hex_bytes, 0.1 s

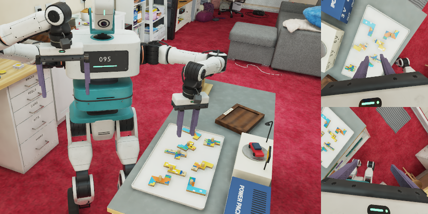R -286 478 898, 0 100 0, -96 0 -28, 128. L 144 654 954, -1 100 0, -96 -1 -27, 43. Base. Camera 825, 4 50 87, 100 -7 0

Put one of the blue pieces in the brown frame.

8008008008008008000008E18008D57FC7F9801C87800800800
